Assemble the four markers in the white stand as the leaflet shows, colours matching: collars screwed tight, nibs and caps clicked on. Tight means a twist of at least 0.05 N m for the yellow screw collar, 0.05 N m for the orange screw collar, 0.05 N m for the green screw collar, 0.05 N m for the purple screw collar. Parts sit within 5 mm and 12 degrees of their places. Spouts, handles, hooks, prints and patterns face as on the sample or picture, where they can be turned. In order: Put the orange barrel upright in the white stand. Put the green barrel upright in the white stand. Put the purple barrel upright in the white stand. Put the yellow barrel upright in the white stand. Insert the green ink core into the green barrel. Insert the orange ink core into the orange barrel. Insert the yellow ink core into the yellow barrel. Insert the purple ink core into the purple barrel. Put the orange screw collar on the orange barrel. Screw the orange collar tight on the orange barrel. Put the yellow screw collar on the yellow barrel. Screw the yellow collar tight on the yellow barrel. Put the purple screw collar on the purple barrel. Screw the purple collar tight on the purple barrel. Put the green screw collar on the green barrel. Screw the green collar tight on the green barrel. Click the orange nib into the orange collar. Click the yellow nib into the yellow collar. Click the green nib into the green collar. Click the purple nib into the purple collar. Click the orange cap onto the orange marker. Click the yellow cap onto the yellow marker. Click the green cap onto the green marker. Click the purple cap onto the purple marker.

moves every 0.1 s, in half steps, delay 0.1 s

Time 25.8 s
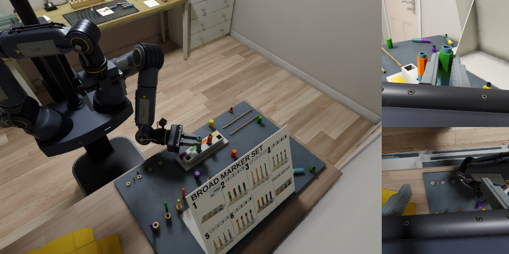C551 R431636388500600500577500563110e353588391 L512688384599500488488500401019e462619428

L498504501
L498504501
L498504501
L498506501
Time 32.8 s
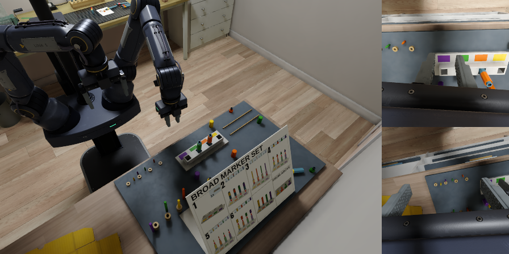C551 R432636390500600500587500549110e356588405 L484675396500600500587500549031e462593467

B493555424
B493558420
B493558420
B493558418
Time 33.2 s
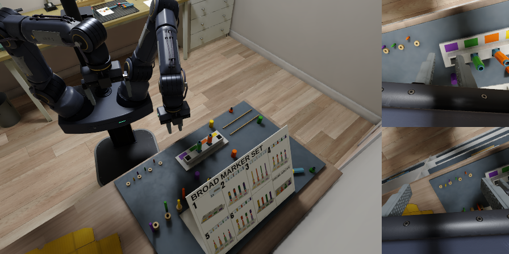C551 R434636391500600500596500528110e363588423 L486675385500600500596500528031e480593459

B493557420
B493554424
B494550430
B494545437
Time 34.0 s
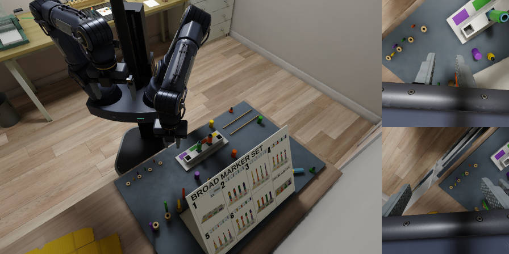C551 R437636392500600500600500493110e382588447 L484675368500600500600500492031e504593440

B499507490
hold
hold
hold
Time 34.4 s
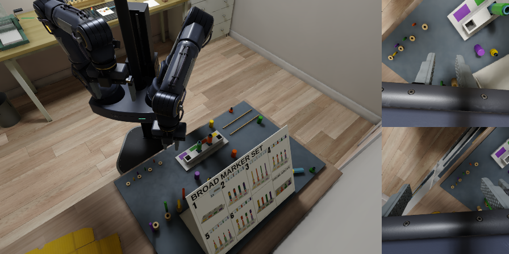C551 R437636392500600500600500491110e383588448 L483675367500600500600500491031e505593439

hold
hold
hold
hold
R478506502 L501474504500498500500
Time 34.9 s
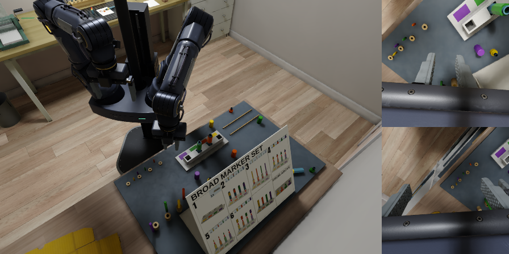C551 R437636392500600500600500491110e383588448 L483675368500600500600500491031e505593439

R457516502 L507448504500494500500
R430526504 L524426510498480501500
R416530504 L548422513496464499500
R407534504 L575436520496446499500
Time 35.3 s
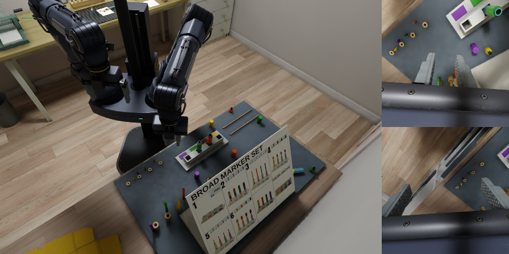C551 R427640392500600500600500491110e374587452 L487664368500600499600500500031e506591445

R403538503 L595458524495430497500
R402538501 L606478527495422497500
R401538502 L612488528495420497500
R405536503 L608494529494422495500
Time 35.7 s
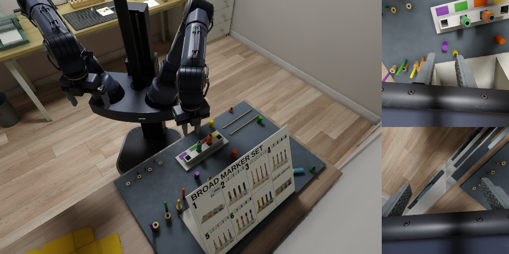C551 R410647393500600500600500491110e365586457 L504657372502600497590500543031e506590452

R402538501 L610494528494420493500
R405536503 L608492529496422493500
R405536503 L608492529498422494500
R409534504 L608494529498422494500
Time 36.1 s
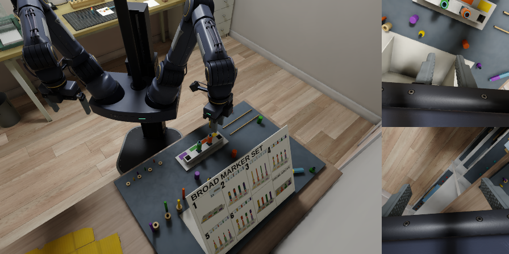C551 R387656393500600500600500491110e355587465 L531655378508600496546500589031e507590456

R418532503 L609494531498422492500
R436524502 L609492531500422492500
R457516502 L607494531500422492500
R478508502 L610496533502422493500
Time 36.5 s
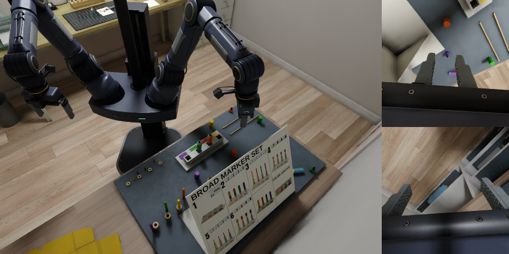C551 R372662393500600500600500491110e352587468 L554654384514599502490499599031e509591451

R492502502 L608500533502422493500
L608508533502422493500
L605518532504422493500
L601530531505424494500
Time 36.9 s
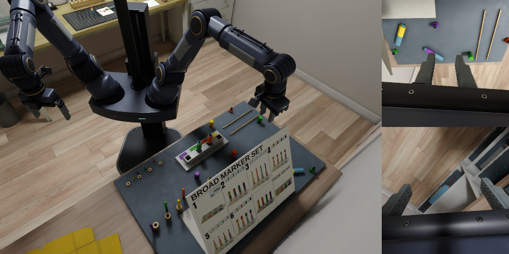C551 R370663393500600500600500491110e352587468 L574655390514598511443499582031e514596442

L594542531505428494500
L588556531505432496500
L578568525505440496500
L566580520503450497500
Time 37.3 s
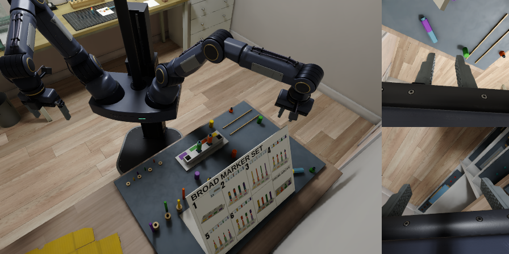C551 R370663393500600500600500491110e352587468 L597666396507597522407499536031e530615427

L555590517501458498500
L542598515502468499500
L530604510502476499500
L519602507501484498500
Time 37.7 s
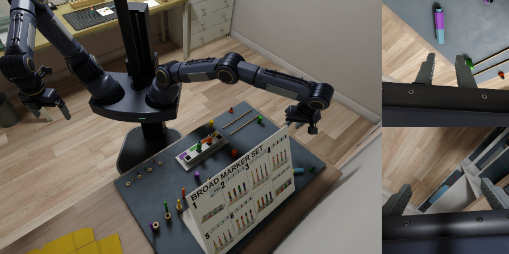C551 R370663393500600500600500491110e352587468 L608686399501597526400499508031e540632423

L512596505499490498500
L506576505
L501550502
L498524501
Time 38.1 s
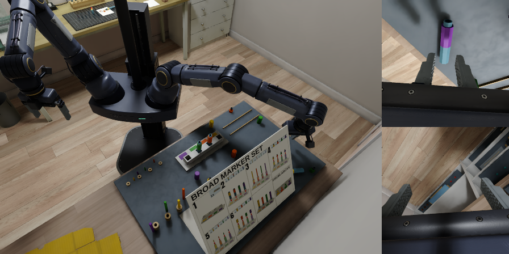C551 R370663393500600500600500491110e352587468 L610704400500597526400500502031e542638422

hold
hold
L499496502500500500500
hold
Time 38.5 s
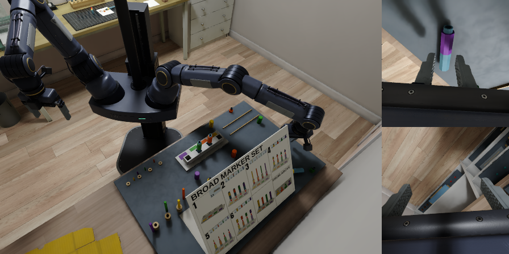C551 R370663393500600500600500491110e352587468 L610706400500597526400500502031e542638422

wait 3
R497498503
L496496501
R497498503
hold
hold
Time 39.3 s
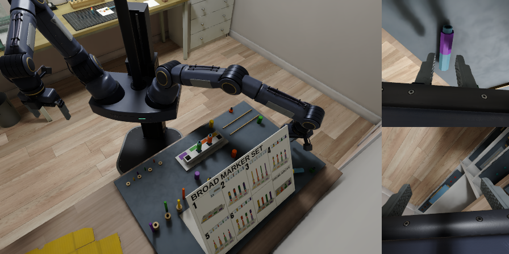C551 R370663393500600500600500491110e352587468 L610706400500597526400500502031e542638422

L499518504
L497536505
L497540505
L499530502
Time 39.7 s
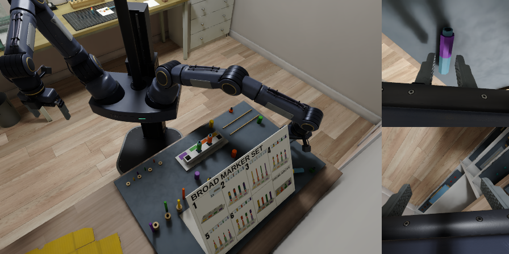C551 R370663393500600500600500491110e352587468 L610711400500597526400500502031e542639421

R497500503 L499518502
hold
hold
L499496502500500500497
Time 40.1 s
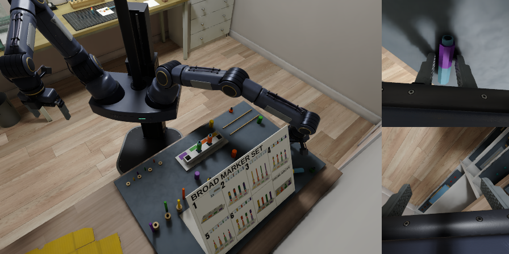C551 R370663394500600500600500491110e352587468 L610715400500597526400500502031e543640421

hold
hold
hold
L496496501499500498497
hold
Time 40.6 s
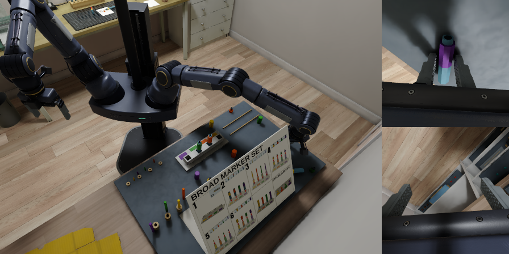C551 R370663394500600500600500491110e352587468 L610715400500597526400500502025e542640421

L498496501500500500497
hold
L499500502500500500497
hold
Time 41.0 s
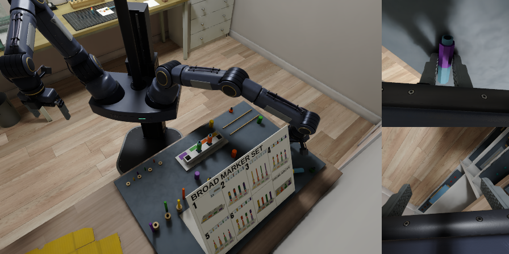C551 R370663394500600500600500491110e352587468 L610714400500597526400500502020e542640421

L499498502500500500497
hold
hold
L499498502498500501497
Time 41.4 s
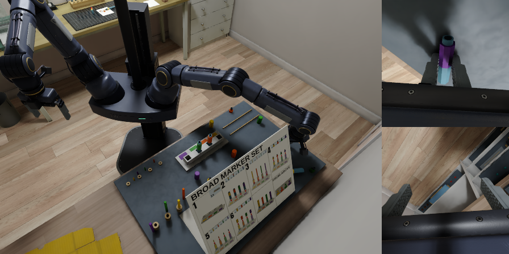C551 R370663394500600500600500491110e352587468 L610714400500597526400500502019e543640421

hold
hold
hold
L492476502499504498500e498476509
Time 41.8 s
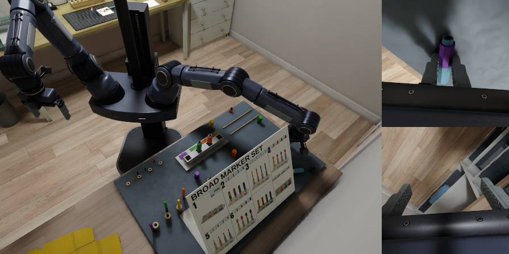C551 R370663394500600500600500491110e352587468 L610714400500597526400499502019e543640421

L485456504498510499500e486450515
L467452508490528501500e469414522
L446466509484544503500e456394534
L429472513481558506500
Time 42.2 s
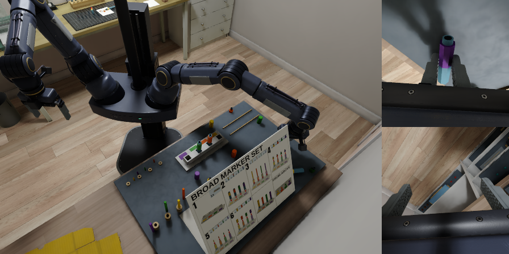C551 R370663394500600500600500491110e352587468 L606708401503598521401500516019e537624426

L419478515479564508500
L413478517480570510500
L407478517481572514500
L407478517482572518500
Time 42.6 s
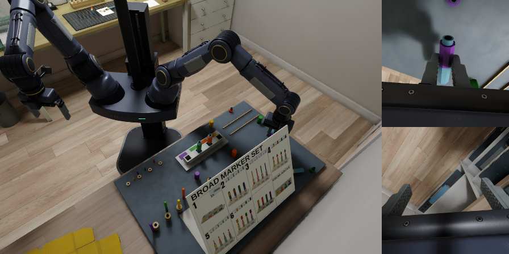C551 R370663394500600500600500491110e352587468 L589703404504600505420500560019e527606440

L406478519485572519500
L406476519487572520500
L406478521490570522500
L405476524493572525500
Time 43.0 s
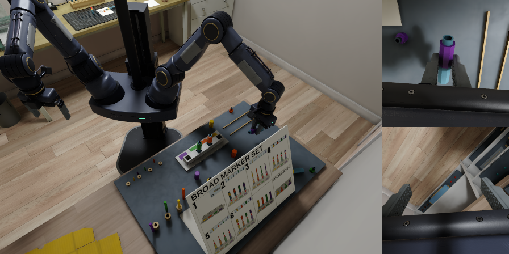C551 R370663394500600500600500491110e352587468 L569698407490599496461500592019e521598450

L405476526497572526500
L407476525499572525500
L407476525501572525500
L412476521505572526500
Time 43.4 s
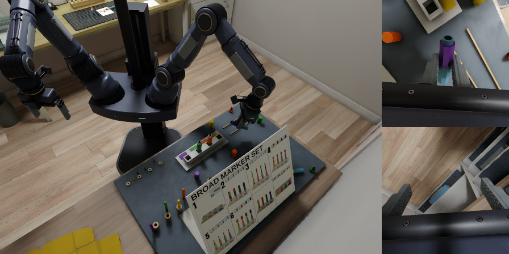C551 R370663394500600500600500491110e352587468 L550694412473596503511500599019e517594454

L418474518509574524500
L425476514512572521500
L429474508514574521500
L437476504516572518500
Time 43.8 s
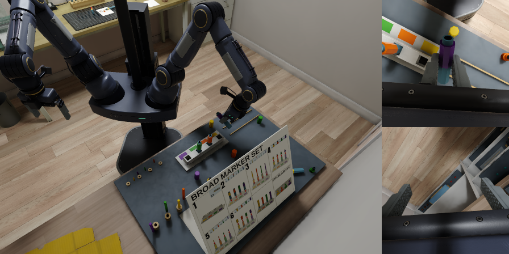C551 R370663394500600500600500491110e352587468 L534689415465590527560499580019e516594453

L441474498519572515500
L448474494520570513500
L455474488522572512500e513518459
L461474482523572508500e513522452
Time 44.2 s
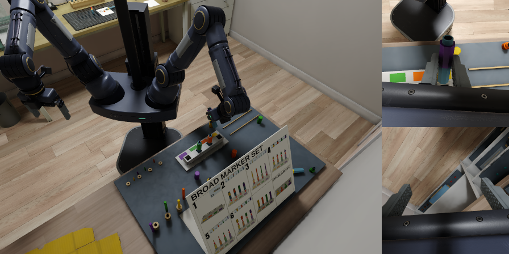C551 R370663394500600500600500491110e352587468 L522684414477581554592499539019e517596446

L466474477524572503500
L470474469523570502500
L475474464523572500500
L477474459522572496500
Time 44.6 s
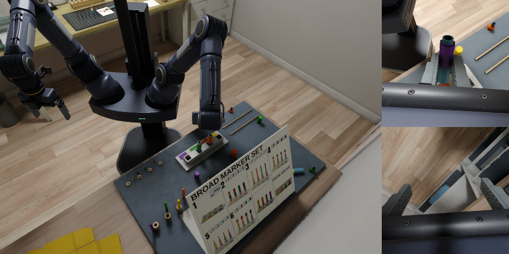C551 R370663394500600500600500491110e352587468 L515678408510569571599500487019e517601434

L479474456522570491500e463512438
L478474454521570488500e438500445
L478472454519570486500e423490458
L477472450518574484500e425488470
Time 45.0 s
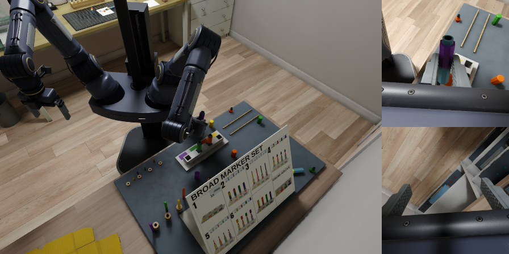C551 R370663394500600500600500491110e352587468 L511673399551556566579499439019e505602423

L479472448516572483500e432488480
L475478445513572480500e428486488
L475486445508570479500e426484497
L473502443506570479500e423486500
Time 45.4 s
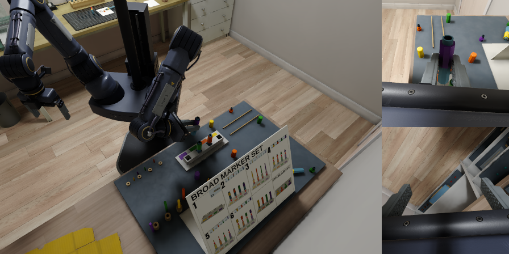C551 R369663394500600500600500491110e352587468 L506668387584541535538500408019e490599420

L475522449505564480500e431496493
L478542461501550483500
L485556471499536488500
L490562480498524494500
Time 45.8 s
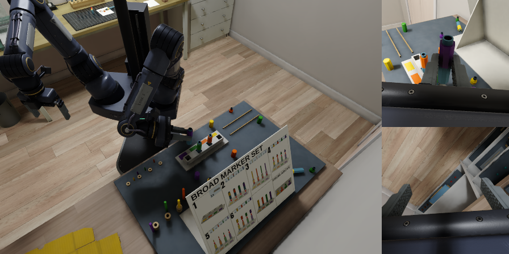C551 R369663394500600500600500491110e352587468 L501674377596528498497500400019e479600416

L495566489499514498500
L497560497499508498500
L500554500
L501536502
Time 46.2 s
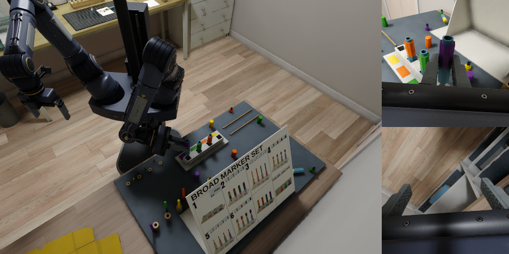C551 R369663394500600500600500491110e352587468 L499687375596525488488500401019e474607408

L501516502
hold
hold
hold
hold
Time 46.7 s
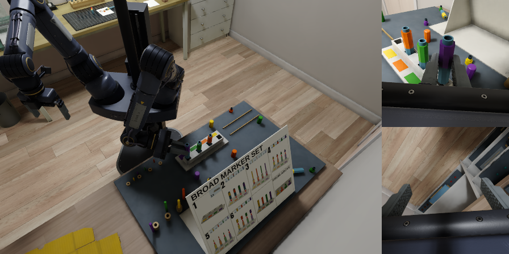C551 R369663394500600500600500491110e352587468 L499691375596525488488500401019e473608407

hold
L502498501
hold
hold
L501500502
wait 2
L501502504
L503504503501500502500
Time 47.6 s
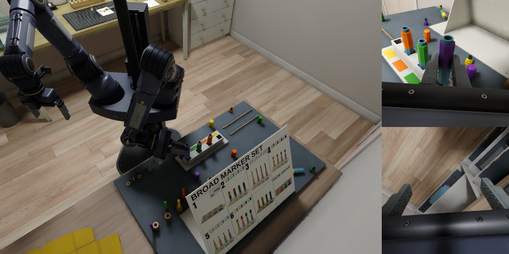C551 R369663394500600500600500491110e352587468 L500691375596525488488500401019e473608407

L505506503
L504506501
L502506501
L501506502
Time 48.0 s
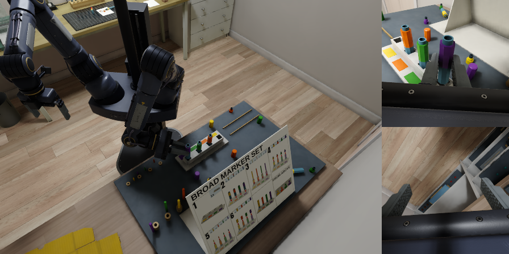C551 R369663394500600500600500491110e352587468 L500692375596526488488500401019e474609406

L501504502
L501504502
L501506502
L501508502
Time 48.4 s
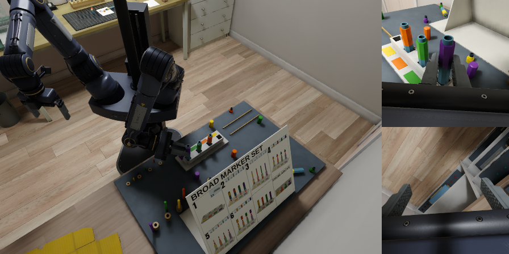C551 R369663394500600500600500491110e352587468 L500694375596526488488500401019e473610405

L501510502
L501510502
L501508502
L501508502
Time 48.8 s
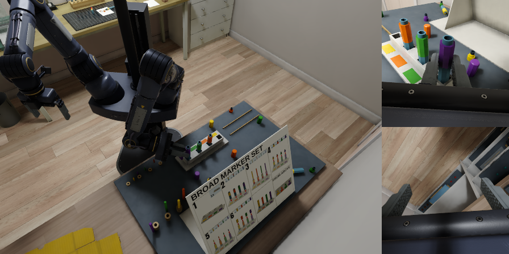C551 R369663394500600500600500491110e352587468 L500696375596526488488500401019e472611404

L501508502
L501508502
L501508502
L501510502
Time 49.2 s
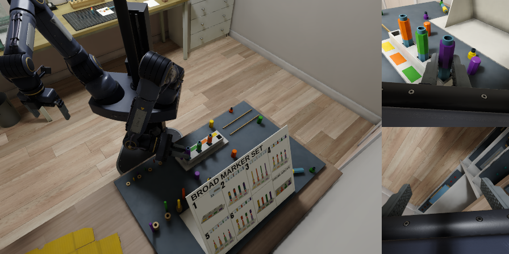C551 R369663394500600500600500491110e352587468 L500698375596526488488500401019e472613403

L500510500
L500508500
L501508502
L499508502
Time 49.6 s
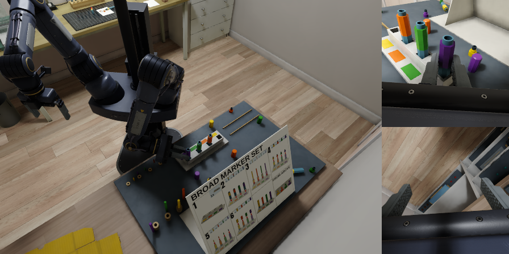C551 R369663394500600500600500491110e352587468 L500700375596526488488500401019e471614402

L501506502
L501504502
L501500502500500500500
hold
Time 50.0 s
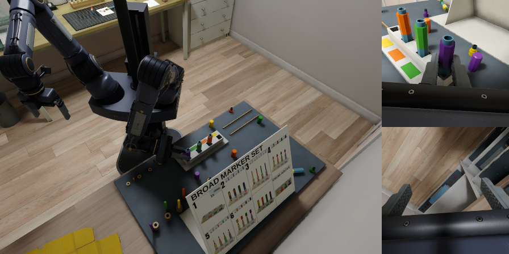C551 R369663394500600500600500491110e352587468 L500700375596525488488500401019e471615401

L501500502501500502500
hold
hold
hold
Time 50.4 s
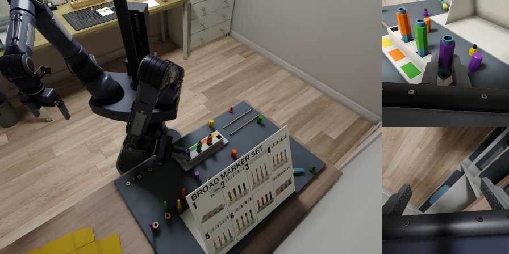C551 R369663394500600500600500491110e352587468 L500700375596526488488500401019e471614402

L501500502500500500512
hold
hold
hold
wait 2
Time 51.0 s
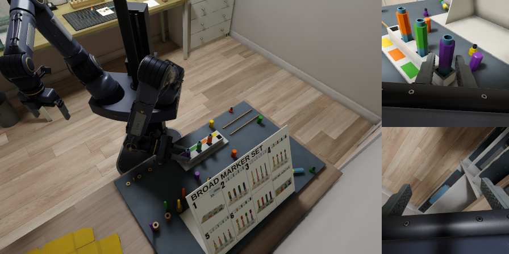C551 R369663394500600500600500491110e352587468 L500700375596526488488500401031e471615401

L501496502
L501480502
L501456502
L501426504501500502500
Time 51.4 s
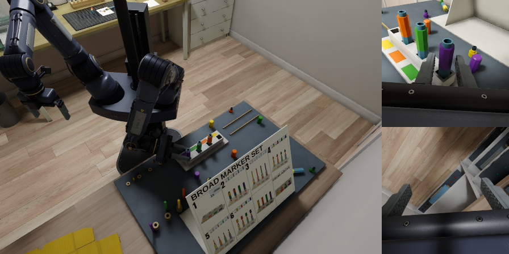C551 R369663393500600500600500491110e352587468 L500696375596526488488500401031e472611404

L504410507499496504540
L519432524501484518540
L537476541500470535540
L549508552498460544540
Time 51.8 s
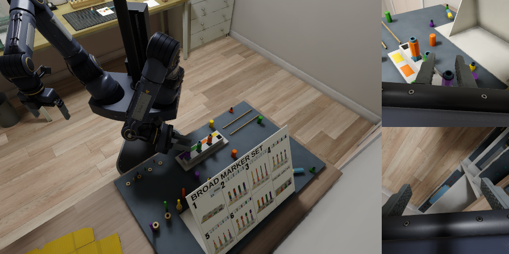C551 R369663394500600500600500491110e352587468 L504684379592539499499500400038e482600417

L549518554496456549540
L547522555492456550540
L545522554487458548535
L545520547484460544500
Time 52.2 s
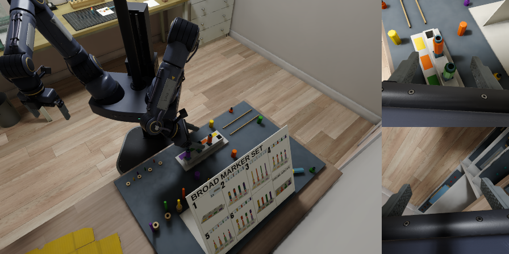C551 R369663394500600500600500491110e352587468 L514688390570569521530500405096e497595430

L549518540482458545500
L555518530477458544500
L559518522474458541500
L567518514472458539500
